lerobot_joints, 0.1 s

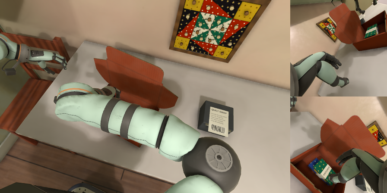R joints 91 40 -77 113 87 -112 134, 479 -30 174, 3 -3 -100, 100 -8 3, 38, tips 13 13 105, 18 65 106, 3 64 105. L joints 37 60 -24 94 100 -60 -3, 560 264 127, 15 -20 -97, -72 64 -25, 39, tips 13 -13 105, 18 -65 106, 3 -64 106. Torso joints 261. Base. Camera 262 -219 659, 52 16 -84, 39 -92 6
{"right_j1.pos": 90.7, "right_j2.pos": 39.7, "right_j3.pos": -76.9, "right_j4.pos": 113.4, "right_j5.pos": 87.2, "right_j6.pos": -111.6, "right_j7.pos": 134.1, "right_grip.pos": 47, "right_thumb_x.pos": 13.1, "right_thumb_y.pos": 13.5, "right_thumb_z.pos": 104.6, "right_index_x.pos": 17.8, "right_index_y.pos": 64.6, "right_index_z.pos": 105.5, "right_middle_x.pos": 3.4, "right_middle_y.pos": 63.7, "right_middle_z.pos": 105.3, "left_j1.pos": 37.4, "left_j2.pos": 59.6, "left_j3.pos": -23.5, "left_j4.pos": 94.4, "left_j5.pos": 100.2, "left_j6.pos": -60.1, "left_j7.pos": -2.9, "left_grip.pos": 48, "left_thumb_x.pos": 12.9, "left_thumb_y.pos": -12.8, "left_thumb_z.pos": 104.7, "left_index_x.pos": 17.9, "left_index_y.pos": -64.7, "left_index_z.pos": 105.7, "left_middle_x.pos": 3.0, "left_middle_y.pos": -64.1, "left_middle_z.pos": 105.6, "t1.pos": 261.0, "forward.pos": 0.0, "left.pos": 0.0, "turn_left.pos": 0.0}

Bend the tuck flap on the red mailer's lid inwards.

{"right_j1.pos": 87.8, "right_j2.pos": 48.3, "right_j3.pos": -69.9, "right_j4.pos": 116.9, "right_j5.pos": 83.5, "right_j6.pos": -103.2, "right_j7.pos": 128.0, "right_grip.pos": 38, "right_thumb_x.pos": 13.1, "right_thumb_y.pos": 18.1, "right_thumb_z.pos": 104.6, "right_index_x.pos": 17.8, "right_index_y.pos": 60.7, "right_index_z.pos": 105.5, "right_middle_x.pos": 3.4, "right_middle_y.pos": 59.6, "right_middle_z.pos": 105.3, "left_j1.pos": 38.9, "left_j2.pos": 57.7, "left_j3.pos": -23.5, "left_j4.pos": 91.9, "left_j5.pos": 101.5, "left_j6.pos": -58.4, "left_j7.pos": 2.4, "left_grip.pos": 36, "left_thumb_x.pos": 12.9, "left_thumb_y.pos": -19.0, "left_thumb_z.pos": 104.7, "left_index_x.pos": 17.9, "left_index_y.pos": -60.5, "left_index_z.pos": 105.6, "left_middle_x.pos": 3.0, "left_middle_y.pos": -59.3, "left_middle_z.pos": 105.6, "t1.pos": 261.0, "forward.pos": -0.1, "left.pos": 0.1, "turn_left.pos": 0.0}
